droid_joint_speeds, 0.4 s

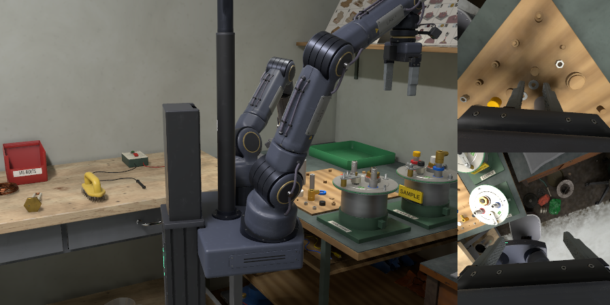R joints -18 17 16 59 -23 114 25, 413 -161 495, 0 0 -100, 0 -100 0, 110. L joints 24 37 -36 94 14 39 86, 342 544 36, 0 0 -100, 54 84 0, 34. Torso joints 566. Base. Camera -293 -1360 655, 19 95 -25, 98 -20 -1

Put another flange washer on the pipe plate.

[0.00, 0.00, 0.00, 0.00, 0.00, 0.00, 0.00, 0.00, 0.05, 0.06, 0.03, -0.01, 0.03, -0.05, -0.03, 0.69, 0.000, 0.000, 0.000, 0.000]
